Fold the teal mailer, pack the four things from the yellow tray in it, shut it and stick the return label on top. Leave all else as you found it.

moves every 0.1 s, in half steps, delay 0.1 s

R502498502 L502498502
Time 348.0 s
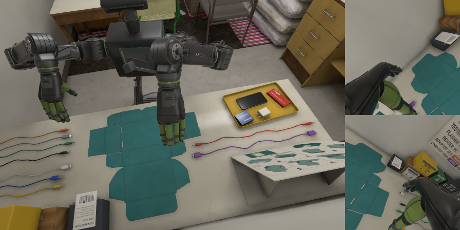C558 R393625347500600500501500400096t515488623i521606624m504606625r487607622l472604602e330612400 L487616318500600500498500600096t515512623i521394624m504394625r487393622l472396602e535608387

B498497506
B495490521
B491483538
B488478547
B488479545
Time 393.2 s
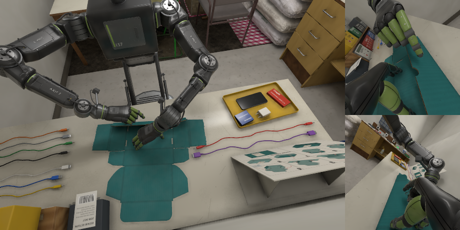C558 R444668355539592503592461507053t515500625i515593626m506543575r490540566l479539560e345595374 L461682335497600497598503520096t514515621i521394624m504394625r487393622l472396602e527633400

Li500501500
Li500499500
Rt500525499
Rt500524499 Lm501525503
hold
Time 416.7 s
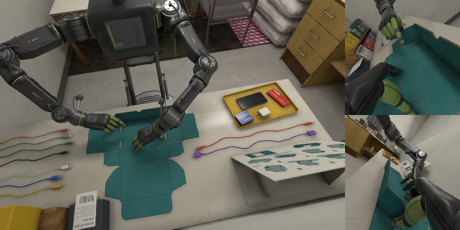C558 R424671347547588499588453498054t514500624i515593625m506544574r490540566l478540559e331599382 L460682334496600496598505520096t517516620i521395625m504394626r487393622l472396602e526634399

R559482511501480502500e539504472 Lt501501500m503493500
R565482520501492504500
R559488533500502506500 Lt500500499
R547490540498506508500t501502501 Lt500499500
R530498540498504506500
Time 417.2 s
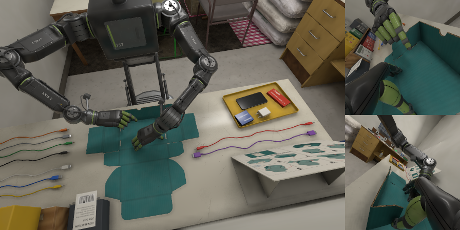C558 R439667352543590504590457507054t513500624i515593625m506544574r490540566l478540559e340596376 L460682334496600496598505520096t516517620i521395625m504392625r487393622l472396602e526633399

R518502532499504504500t502502501 Lt503500500m502496501
R506500516 Lt502500500m502497501
Rt503501500 Lm502498501
hold
R499500502 Lm502499501
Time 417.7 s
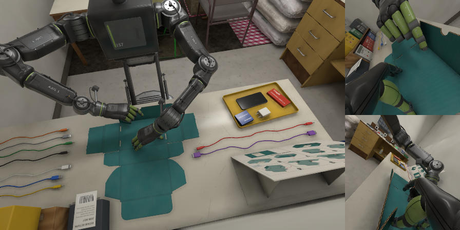C558 R442667358540592502591460505052t514501625i515593625m506544574r490540566l478540559e341595376 L460682334496600496598505519096t516516620i521395625m504391625r487393622l472396602e526633399

Lm502500502
R495498496501498498500
R471490471502496494500t502500500 Lm502501502
R445484445501494490500t501502499i500495498
R425488443t501508494i500487486 Lt501500500m501502502
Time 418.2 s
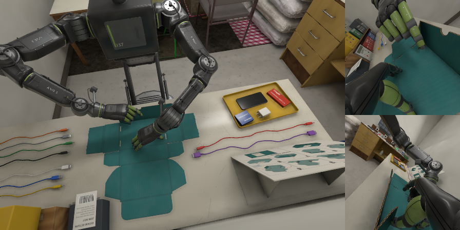C558 R438666354543590503590457507052t516502624i515593625m506544574r490540566l478540559e337597378 L460682334496600496598505519096t516516620i521395625m504391625r487393622l472396602e526633399

R414494453501504502500t500512486i501486483e454508531
R421500457501514511500t500511484e458504530 Lm501502502
R434506454499522518500t499507496i500498500m500500499l501500500e470492525
R450508448500526523500t499501497i500500499m501500500l501500501e491484510 Lt501499501m502503503
R463510446502526523500t499502499i500497498m500500499l501500500e504484499
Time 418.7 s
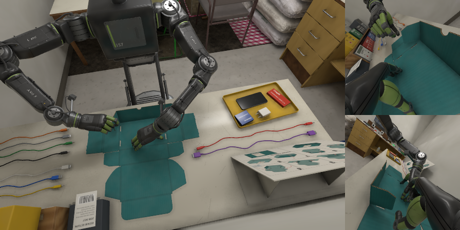C558 R417666340536593499593464497030t516516612i516578611m506544574r490540566l479540559e329596384 L460682334496600496598505519096t516517619i521395625m504392625r487393622l472396602e526634399

R481514436500520521500t500509495i501491494m500500497r500500497l500500498e521492485
R497516429501516519500t501515496i502486495e537502471
R505522424503514518500t501498498i500503500m500500501r500500501l500500501e547510466 Lm502504502
R505526424502510515500m500500503r500500502l500500502e557512462
R504534428501508511500t500490500 Lt500498500
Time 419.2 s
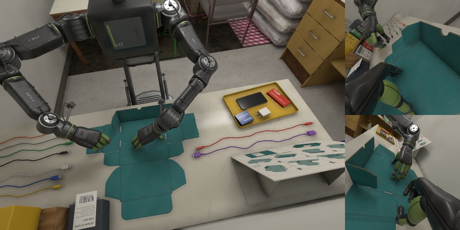C558 R413671322518598497596482480020t516523607i517571606m506544572r490540565l479539558e339597376 L460682334495600496598505519096t516518619i521395625m504392625r487393622l472396602e526634399

R503540437500506508500 Lt500498501
R506548458 Lm502505503
R510550478
R507536491
R503516497
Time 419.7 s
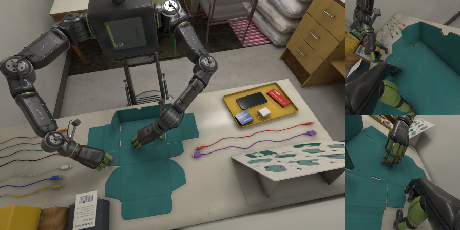C558 R415683309513599497596486477030t516516607i516577607m506544574r490540566l479540560e350607371 L460682334495600496598505519096t516518619i521395625m504392625r487393622l472396602e526634399

R500506500
Rt499500500 Lm502506503
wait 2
L503540511
L503544511t500498501
L503546511m503507503
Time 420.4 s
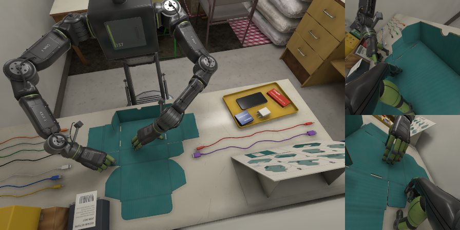C558 R415683309513599496596486476030t516516607i516577607m506544574r490540566l479540560e350607371 L459682334495600496598506519096t515518619i521395625m504393625r487393622l472396602e526634399

hold
hold
R508504500t500500499
R514504502 Lm503507502
R518502503
R516502502
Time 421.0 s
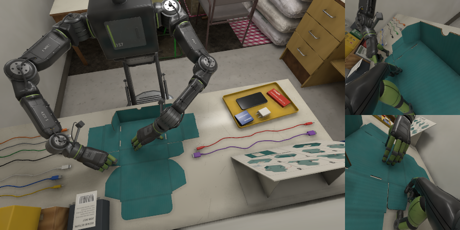C558 R417684309513599496596487476030t515516607i516577607m506544574r490540566l479540560e351607370 L459682334495600496598506519096t515519619i521395625m504393624r487393622l472396602e526634399

Lt499497501m503507503
R510502503
hold
Lm503506504
hold
R510494503
R512484503t501502499
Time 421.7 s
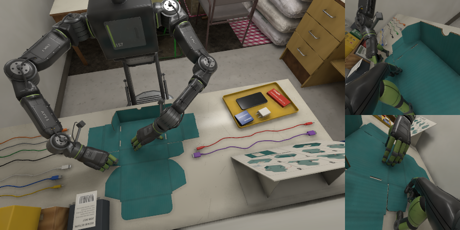C558 R417683309513599496596487477031t515515607i516577607m506544574r490540566l479540560e351606370 L459682334495600496598506520096t515519618i521395625m504394625r487393622l472396602e526634400

R514470502t502502499 Lm503506504
R518462503
R527456506t502503498
R534458505
R538466507t502504498
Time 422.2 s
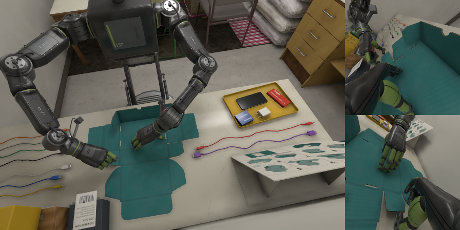C558 R420673310513599496596486477031t516515607i516577607m506544574r490540566l479540560e351599370 L459682334494600496598506520096t515519618i521395625m504394625r487393622l472396602e526634400

R531478507 Lt499497502
R494498500
R454522493
R449554490t500499500 Lt499497501
R466574495t499497501
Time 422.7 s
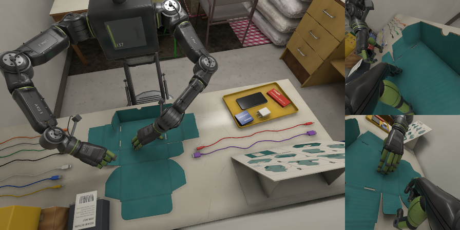C558 R417675309513599496596486477027t517519606i516577607m506544574r490540566l479540560e349602371 L459682334495600496598506520096t515518619i521395625m504393626r487393622l472396602e526634400

R486554498
R496516499 Lt498497501m502507503
R500500500
hold
R504500501
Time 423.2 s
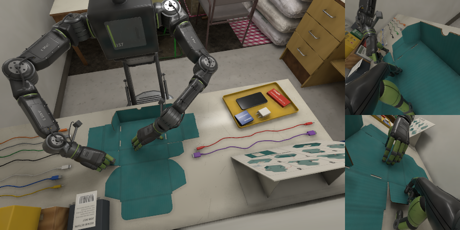C558 R415682309513599496596486477030t516516607i516577607m506544574r490540566l479540560e349606371 L459682334494600496598506520096t515518619i521395625m504393625r487393622l472396602e526634400

R520502504 Lm502508503
R538498507t500501500i500499500
R544476506t500503499i500497499m500500499r500500499l500500499
R543454504t500501500i500499500m500499500r500500501l500499500
R551448504m500499500
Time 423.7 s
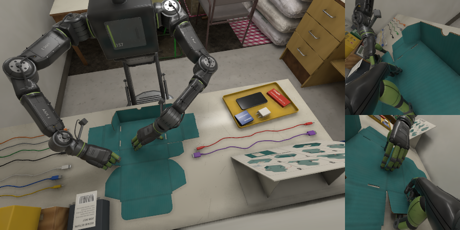C558 R424677311513599496596486477027t516518606i516575607m506544574r490540565l478539559e353602370 L459682334494600496598506520096t515518618i521395625m504393625r487393622l472396602e526634400

R561456505t500501500i500500501m500500501r500500501 Lm503507502
R573478506t500504499i500497499m500501499r500500499
R576502505t501508498i501493498m500500497r500500497l501501498
R563518505t501512497i502489496
R546528505t501513497i502489497m500500497r500500497l501501497
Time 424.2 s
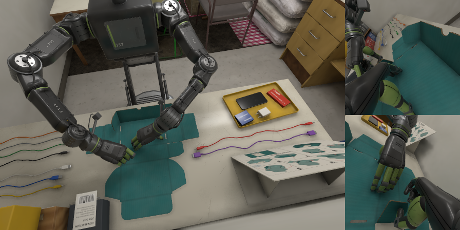C558 R442673312513599496596487477018t517524605i517569605m506543572r490540564l479539558e365599367 L459682334495600496598506520096t515518618i521395625m504393624r487393622l472396602e526634400

R530538502t500506499i500496499m500500497r500500497 Lm503508504
R520540502t501505500i500497501m500500497r500500497l500500498
R510526501t500492502i499507504m500500502r500500502l500500502
Rt500490503i499506503m500500505r500499503
Rt500489503l500500503
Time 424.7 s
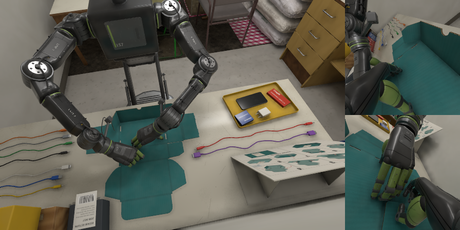C558 R447681313513599496596486477015t517526605i517568607m506543572r490540564l479540558e370604365 L459682334495600496598506520096t515518618i521395625m504393625r487393622l472396602e526634400

Rt500493502r500500502
Rl500499501
Lm502509504
R499502498t499500500
Rt500501500
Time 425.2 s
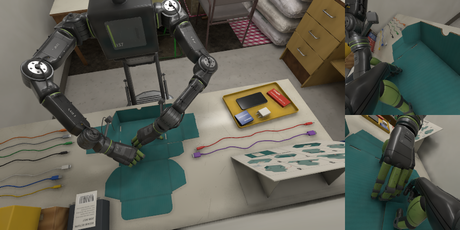C558 R447681313513599496596486477022t517519607i517570607m506543574r491540566l479539559e370604365 L459682334495600496598506520096t515518618i521395625m504393625r487393622l472396602e526634400

R498502499t500502499
Rt500503499 Lt498497502
hold
Rt500502500
Rt500502500 Lm503509503
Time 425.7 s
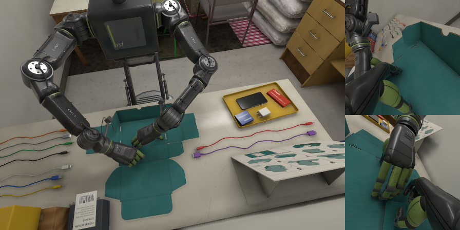C558 R447681313513599496596486477020t517522606i517570607m506543574r491540566l479539559e369604365 L459682334495600496598506520096t515519619i521395625m504393625r487393622l472396602e526634400

R485482496t498493501i499508500
R460448493t498491501 Lt498496501
R438428491t498491501
R428428490500498500500t500497500 Lt497496501
R421442500502494501500t501501500
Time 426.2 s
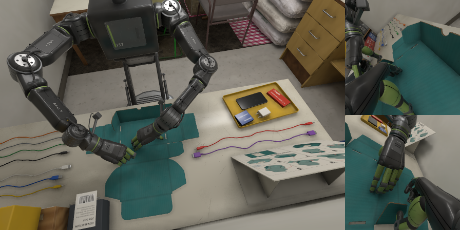C558 R435668312513599496596486477032t515514607i516578607m506543574r491540566l479539559e359595368 L459682334494600496598506520096t515519618i521395625m504393625r487393622l472396602e526634400

R419458514502488501500
R413476527502484501500
R407492534502482501500
R406502540502480501500
R408508545502480501500e426522539
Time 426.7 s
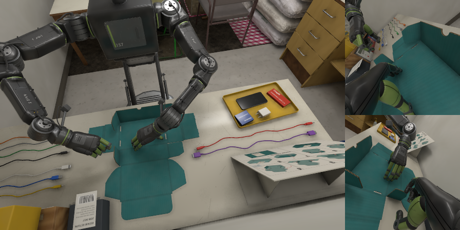C558 R410662320513599498599487491030t516516607i516578607m506543574r491540566l479539559e340593377 L459682334494600496598506520096t514518618i521395625m504394625r487393622l472396602e526634400

R416516553502480501500e430524542
R426530562502478501500e440520541
R441546560502480501500e455522533
R455568550502484501500e471532521
R472576532502490501500e487532509
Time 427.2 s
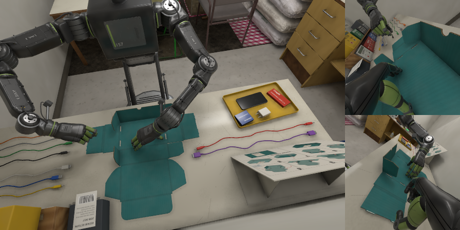C558 R392672335513599501599487509030t516516607i516578607m506543574r491540566l479539559e325600387 L459682334494600496598506520096t514519618i521395625m504394625r487393622l472396602e526634400

R488568513
R498548501
R502528499500500500500 Lt498497502
R502512499
hold
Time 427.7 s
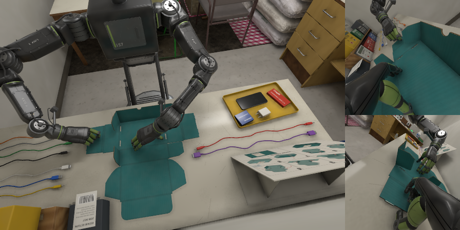C558 R390684337514599501598486511030t516516607i516578607m506543574r491540566l479539559e326605386 L459682334494600496598506520096t514519618i521395625m504394625r487393622l472396602e526634400

hold
R506502500
R513502499
R516502501 Lm503508503
R516502501t501500499
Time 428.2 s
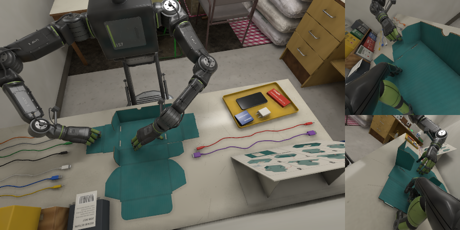C558 R392684337513599501599487511030t516516607i516578607m506543574r491540566l479539559e326605386 L459682334495600496598506520096t514519619i521395625m504394625r487393622l472396602e526634400

R512502501
Rt500501499 Lt499496501
Rt500502499
hold
Lm503507503
R508494502
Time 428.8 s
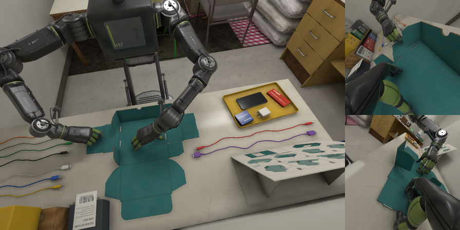C558 R392684337513599501599487511031t516515607i516578607m506543574r491540566l479539559e326605385 L459682334494600496598506520096t514519618i521395625m504394625r487393622l472396602e526634400

R510486501
R514472502t500503499
R518462503 Lm503507504
R526456503 Lm503506504
R534454505
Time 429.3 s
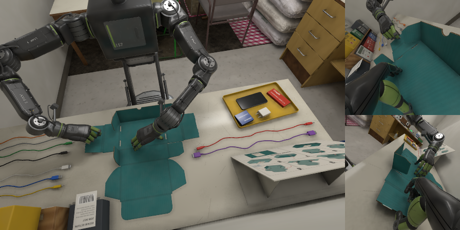C558 R394676337513599501599487510032t516514608i516578607m506543574r491540566l479539559e326601386 L459682334494600496598506520096t514519618i521395625m504394625r487393622l472396602e526634400

R540460507t500505497
R542468506t499505497 Lm503506503
R536476504
R526486503
R488496497t499501499 Lt499497502
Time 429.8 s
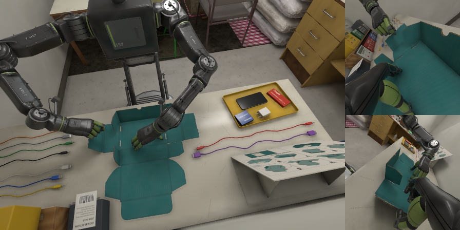C558 R402668339513599501599487511027t516519606i516578607m506543574r491540566l479539559e328597385 L459682334494600496598506520096t514518618i521395625m504393625r487393622l472396602e526634400

R451508490
R441536487t499499500
R455562491t500498500
R474568495t500497501
R488554497
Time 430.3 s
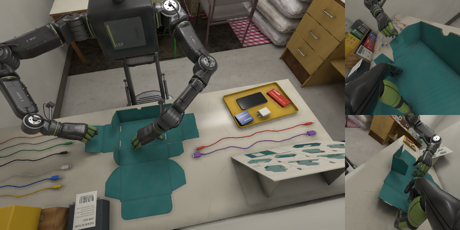C558 R390679337514599502598486511028t515518606i516578607m506543574r491540566l479539559e325604387 L459682334495600496598506520096t514519619i521395625m504393625r487393622l472396602e526634400

R499530498
R501508498
R501500498
Lm503507502
hold
hold
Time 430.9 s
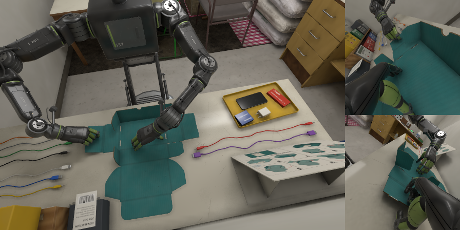C558 R390683337514599501598486511029t515517607i516578607m506543574r491540566l479539559e325605387 L459682334495600496598506520096t514519619i521395625m504393625r487393622l472396602e526634400

R502500499 Lm503507503
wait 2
R502500499
Lm503507504
hold
R515500500
R534500504
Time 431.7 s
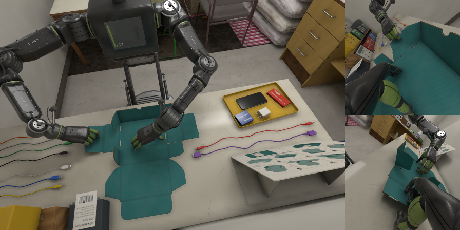C558 R391683337514599501598486511029t515517607i516578607m506543574r491540566l479539559e326605386 L459682334495600496598506520096t514519619i521395625m504393625r487393622l472396602e526634400

R544490506501500498500t500494508i499509513
R536474504500500494500t499490514i499507514
R529454502501500490500
R527436501503500490500t500496506i500503503
R532424503502500494500t497499502
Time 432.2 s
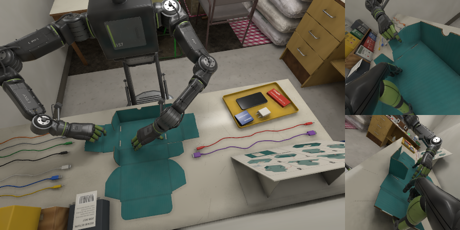C558 R400673339519598502598481511044t515506620i515586621m506543574r491540566l479539559e326602386 L459682334495600496598506520096t514519619i521395625m504393625r487393622l472396602e526634400

R543420504t498501501i500502501
R553424505t499501500
R565430506
R574440509
R582454511t500502499 Lt500497502
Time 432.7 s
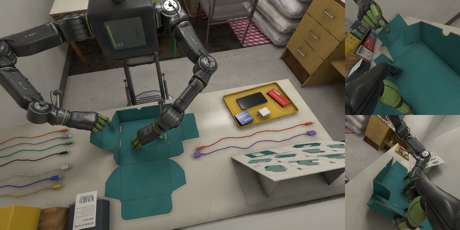C558 R416653341520598502597480511045t514506621i515588622m506543574r491540566l479539559e331593383 L459682334495600496598506520096t514519619i521395625m504393625r487393622l472396602e526634400

R586470512t500502499
R584488511t500502499
R580500510t500502499
R576504509t500503499
R557504506t499502499 Lt499496501
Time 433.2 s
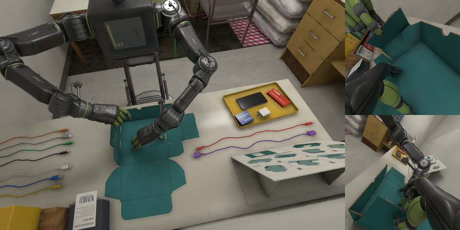C558 R438650344519598502597480511043t514508619i515588622m506543574r491540566l479539559e345588375 L459682334495600496598506520096t515519619i521395625m504393625r487393622l472396602e526634400

R526502503
R504502499t498501500 Lm502508503
Rt496501500
hold
hold
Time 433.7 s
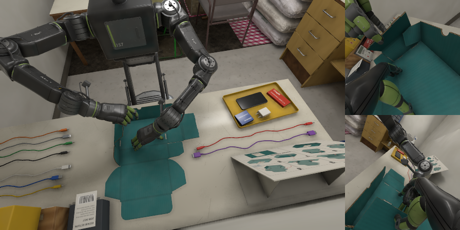C558 R442650344520598502597480511041t511510619i515588622m506543574r491540566l479539559e347587374 L459682334495600496598506520096t514519618i521395625m504393625r487393622l472396602e526634400

R455498491
R411496485
R393500482501500498500
R395506483t503498502i500505503
R405512483t504491505i500508503
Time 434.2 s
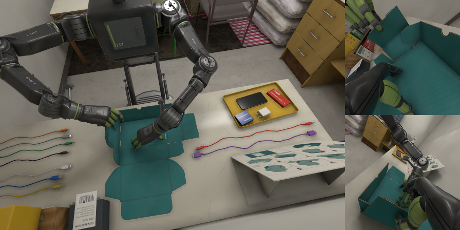C558 R420650341521598502597479510042t510509619i515589623m506543574r491540566l479539559e333591382 L459682334495600496598506520096t514519618i521395625m504393625r487393622l472396602e526634400

R425510487t505491505
R469476493500500506500t503492503
R509444498500500508500t504495501
R518454501t501497500
Lm503508504
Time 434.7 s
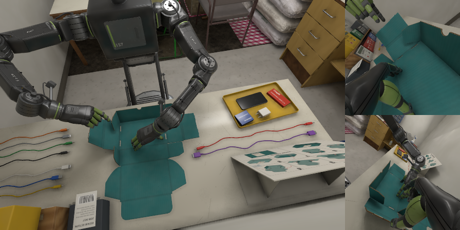C558 R413644340517598502598482511057t516498624i515596625m506543574r491540566l479539559e329589386 L459682334494600496598506520096t514519618i521395625m504393625r487393622l472396602e526634400

hold
Lt500497502
hold
Rt500499500i501501500m500500504
Rt500496500i504505500m499505522
Rt500493500i506508500m498528544
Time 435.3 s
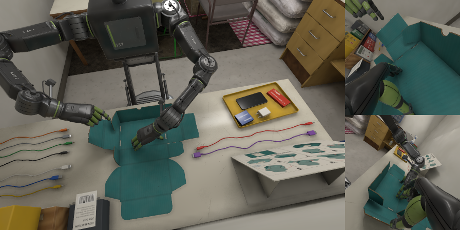C558 R413643340517598502598483510058t515497624i515597625m506543577r491540566l479539559e329589386 L459682334494600496598506520096t514519619i521395625m504393626r487393622l472396602e526634400

Rt500492499i507507499m499552544
Ri505505499m500552527
Rm502538507
Ri501501500m502518501 Lm502508503
Rm501508500
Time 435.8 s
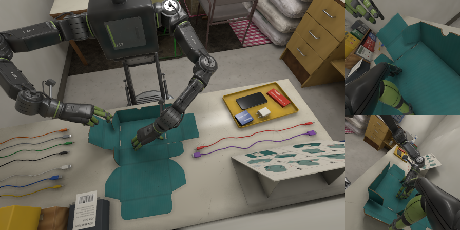C558 R413644340517598502598483510096t515488623i523606624m505602625r491540566l479539559e329589386 L459682334494600496598506520096t514519619i521395625m504393626r487393622l472396602e526634400

hold
R505498497499500502500 L506542510
R521496498493502504500 L504522507
R539494501486502506500 L503496503t500493504i500501500m501504501r500503500l500502501
R547494503484502506500 L512460510507500490500t500488505i500503501m500503500e507464491
